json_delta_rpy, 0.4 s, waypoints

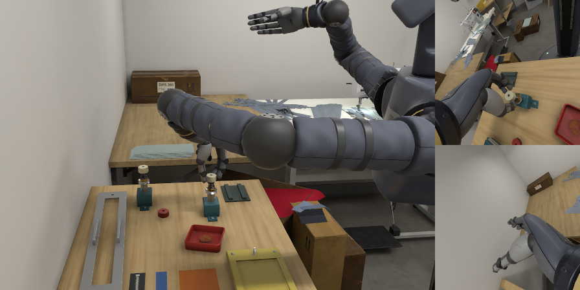R 463 -292 461, 91 37 -17, 37 -93 -4, 96, tips 15 -12 123, 21 106 124, 4 106 125, -13 107 122, -28 104 102. L 533 51 106, 0 1 -100, 56 83 1, 27, tips 15 -25 124, 24 -67 125, 6 -66 125, -10 -43 56, -22 -42 51. Base. Camera 345 1056 545, 16 -93 -33, -98 -17 1

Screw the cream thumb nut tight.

{"right": {"position": {"x": -0.4, "y": 0.1, "z": 0.1}}, "left": {"position": {"x": -0.5, "y": 0.8, "z": 0.8}, "rotation": {"roll": -0.5, "pitch": 0.0, "yaw": 46.1}, "grip": 0.29, "thumb": {"thumb_x": -0.4, "thumb_y": -0.4, "thumb_z": -0.1}, "index": {"index_x": 0.0, "index_y": -0.4, "index_z": 0.0}, "middle": {"middle_x": 0.0, "middle_y": -1.3, "middle_z": -0.1}, "ring": {"ring_x": 0.1, "ring_y": 1.9, "ring_z": 5.0}, "little": {"little_x": 0.9, "little_y": 2.2, "little_z": 5.2}}, "base": {"forward": -0.1, "left": 0.0, "turn_left": 0.0}}
